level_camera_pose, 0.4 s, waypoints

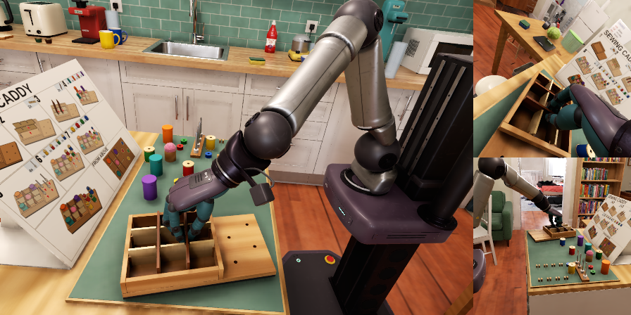R -54 396 363, -7 100 0, -98 -7 -18, 0, tips 15 41 125, 23 54 126, 7 55 125, -10 43 56, -22 42 51. Base. Camera 1310, 5 52 85, 100 -10 0
R487599341493600500402493482000t500500500i500500500m500500500r500500500l500500500 B500500500

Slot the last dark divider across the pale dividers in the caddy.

R487600341493600501402493482000t503523491i498488495m498489494
